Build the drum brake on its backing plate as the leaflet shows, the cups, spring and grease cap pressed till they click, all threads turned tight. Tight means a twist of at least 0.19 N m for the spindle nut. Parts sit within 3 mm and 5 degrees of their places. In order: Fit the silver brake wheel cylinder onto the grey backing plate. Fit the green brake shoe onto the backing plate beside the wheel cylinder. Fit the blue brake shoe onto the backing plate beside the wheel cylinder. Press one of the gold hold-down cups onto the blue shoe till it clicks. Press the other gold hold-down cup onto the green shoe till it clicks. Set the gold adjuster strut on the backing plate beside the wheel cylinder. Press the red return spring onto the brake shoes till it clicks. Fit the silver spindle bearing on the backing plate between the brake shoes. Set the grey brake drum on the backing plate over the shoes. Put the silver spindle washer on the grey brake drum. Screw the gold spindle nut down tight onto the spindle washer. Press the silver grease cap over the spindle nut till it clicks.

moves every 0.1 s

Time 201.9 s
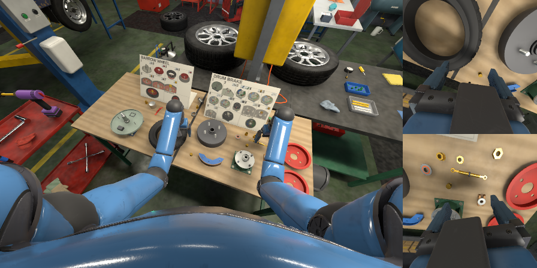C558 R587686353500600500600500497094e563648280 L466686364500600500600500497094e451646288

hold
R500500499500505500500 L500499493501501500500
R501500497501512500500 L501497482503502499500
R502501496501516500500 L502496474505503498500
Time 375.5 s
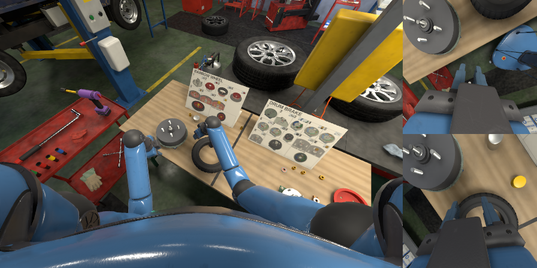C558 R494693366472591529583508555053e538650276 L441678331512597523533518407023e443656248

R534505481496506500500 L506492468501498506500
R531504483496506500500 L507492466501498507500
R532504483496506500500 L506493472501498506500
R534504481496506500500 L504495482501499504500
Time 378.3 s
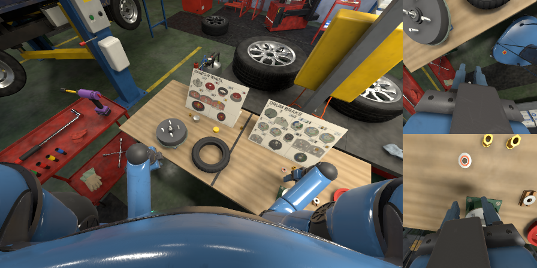C558 R621708301492600507595509470053e559656251 L444674317502597526534523409023e443655231

R535504480497507498500
R533504480497507498500
R537505477497508497500
R542506473497509497500
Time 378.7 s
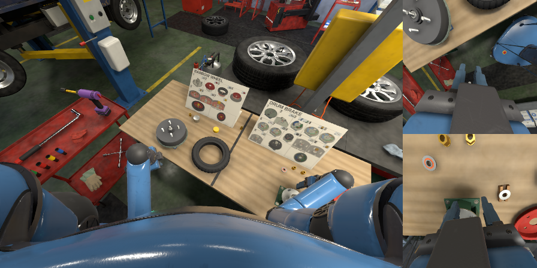C558 R637711291496600503591505459053e567654253 L444674317502597526534523409023e443655231

R542507472497509498500
R539506474497508498500
R530505481498506498500
R519503487498504498500
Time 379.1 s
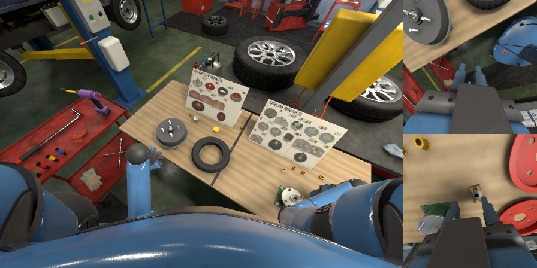C558 R652714281498600500586502449053e577652254 L443674317502597526534524409023e443655231

R509501493
R502499498500501499500
hold
hold
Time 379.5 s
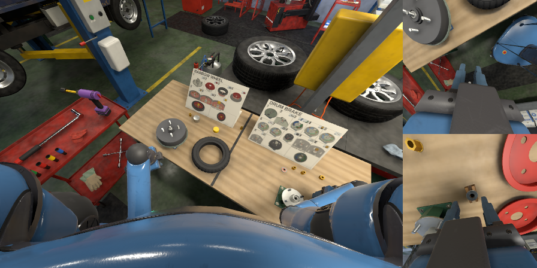C558 R654713280499600500585500448053e579651254 L444674317502597526534523409023e443655231

hold
hold
R500501501
R501502502
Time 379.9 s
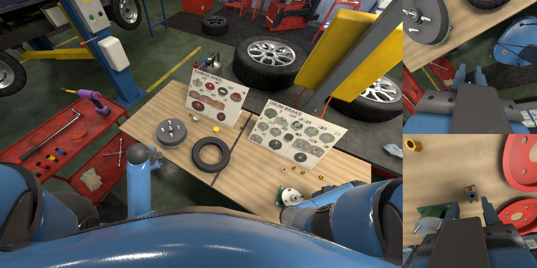C558 R653714281499600500585500448053e578651254 L444674317502597526534523409023e443655231

R502501502 L500500499
R501500501
R500500501 L501499500
hold
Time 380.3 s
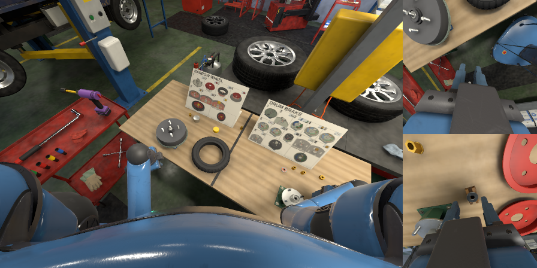C558 R654714281499600500585500448053e579651254 L444674317502597526534523409023e443655231

R500500500 L500500500
R501504499
R503514497
R504519496
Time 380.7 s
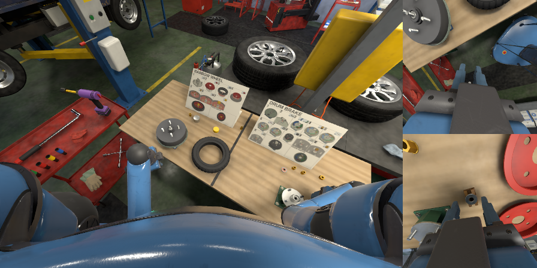C558 R655718280499600500585500448053e580651255 L444674317502597526534523409023e443655231

R503517498
R501511499
R499505500
R499501500
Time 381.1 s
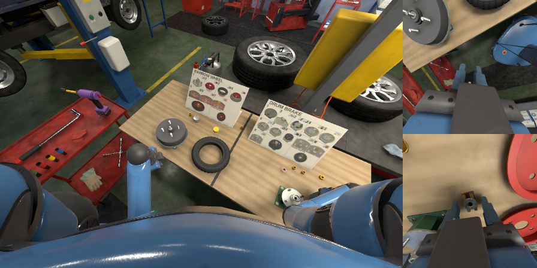C558 R655723280499600500585500448053e581651255 L444674317502597526534523409023e443655231

hold
R500499500500500500460
R500500500500500500460
R500500500500500500460
hold
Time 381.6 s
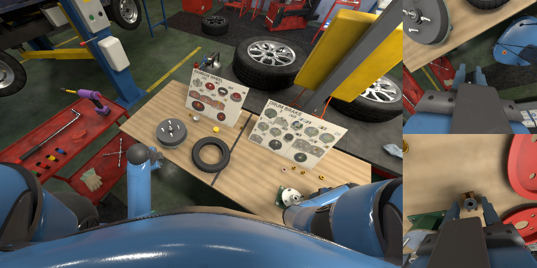C558 R655722280499600500585500448049e581651255 L444674317502597526534523409023e443655231

hold
R500500500500500500460
R500500500500500500490
R500500500500500500490
R500500500500500500490
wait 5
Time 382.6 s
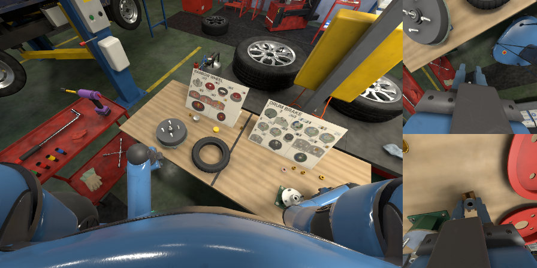C558 R655722280499600500585500448031e581651255 L444674317502597526534523409023e443655231

R500490500
R498479501
R489475507501499500500
R479476514501497500500
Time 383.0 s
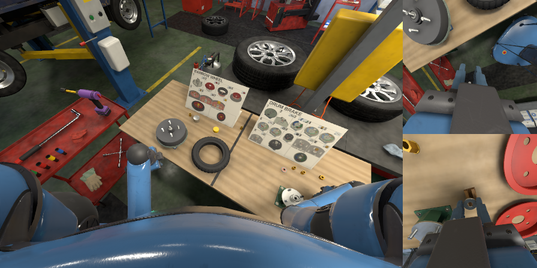C558 R653715281500600500586500448031e578652254 L444674317502597526534524409023e443655231

R474482517500496500500
R473488518500496501500
R468490520501496501500
R463489522501495501500
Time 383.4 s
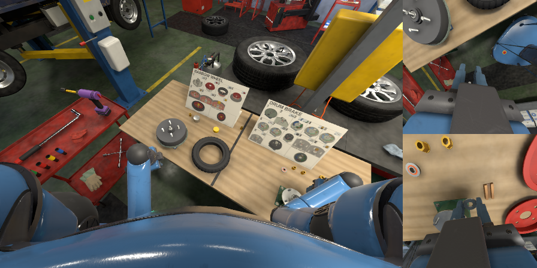C558 R641709289500600501589501454031e569654254 L444674317502597526534523409023e443655231

R459490522500494500500
R458492521500494500500
R462495518500495501500
R467497514500496501500
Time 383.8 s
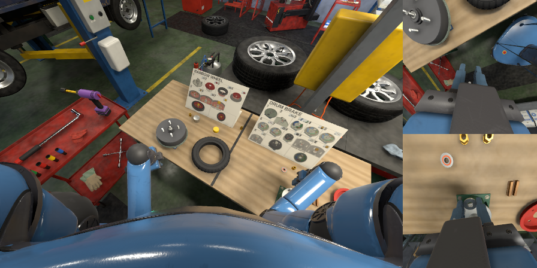C558 R623705298500600500592500461031e560656251 L444674317502597526534523409023e443655231

R465498514500496501500
R459498516500495500500
R455498517500495500500
R453498517500495501500
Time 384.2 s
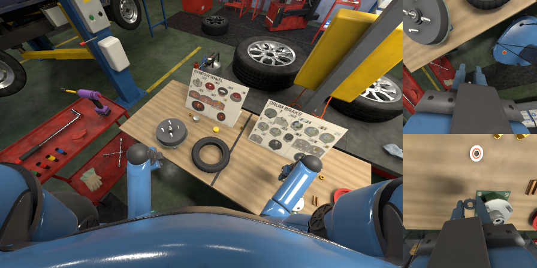C558 R605704305500600500595500468031e552656246 L444674317502597526534523409023e443655231

R454498517500495501500
R457498516501495500500
R463498514501496500500
R468498512500496501500
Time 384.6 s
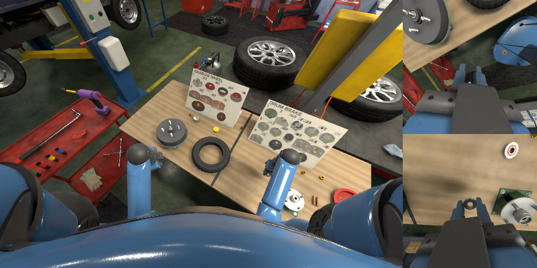C558 R587703312501600500597499475031e550656242 L444674317502597526534523409023e443655231

R467499512500496501500
R466498514500496501500
R467497513500496501500
R470498512500496500500
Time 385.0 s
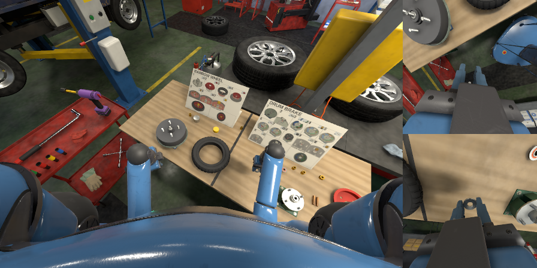C558 R572702317500600499598500481031e550656242 L444674317502597526534523409023e443655231

R476498510500497500500
R483498507500498501500
R491499504
hold
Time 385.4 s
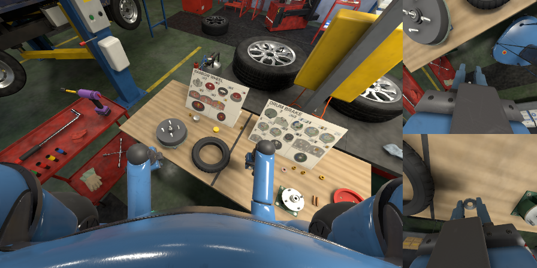C558 R564702320500600499599500484031e551656243 L444674317502597526534523409023e443655231

hold
hold
B502499502
B507498509
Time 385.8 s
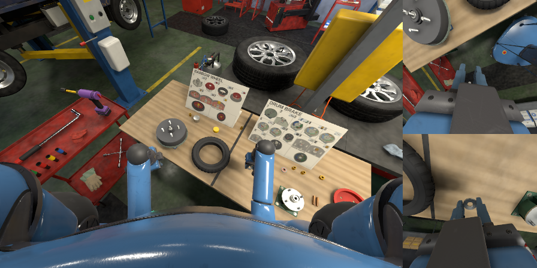C558 R564702321499600499599500484031e551656244 L444674317502597526534524409023e443655232

B515496518
B523494526
B530493533
B534492539
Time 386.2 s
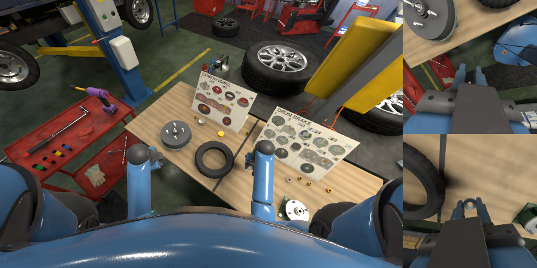C558 R564702321499600500599500484031e551656245 L444674317502597526534524409023e443655232

B536491541
B536491541
B533492539
R499499498 B529493535
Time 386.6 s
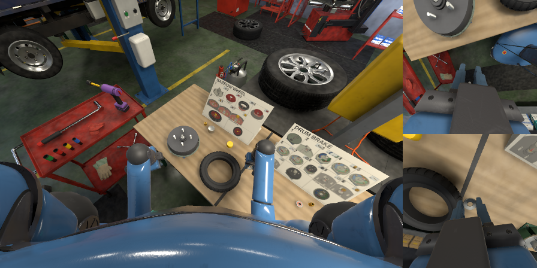C558 R564702320499600499599500484031e550656243 L444674317502597525534523409023e443655230

B523495528
B516496519
B508498510
hold
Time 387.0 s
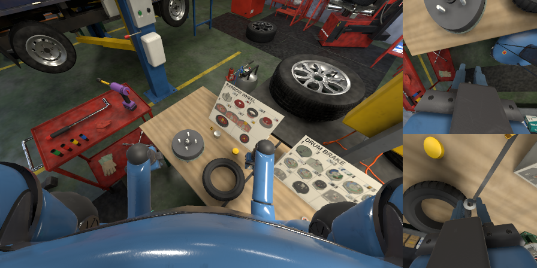C558 R564702320500600499599500484031e551656242 L444675316502597525534523409023e443655230

hold
hold
hold
hold
